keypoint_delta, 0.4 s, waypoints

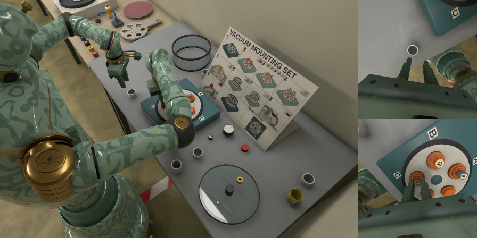R -100 755 639, 1 100 0, 95 -1 33, 17. L -275 728 730, 1 100 0, -18 1 -98, 30. Base. Camera 842, -5 81 58, 100 6 0

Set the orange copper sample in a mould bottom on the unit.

R500501500489499496513499505 L500500500 B500500500
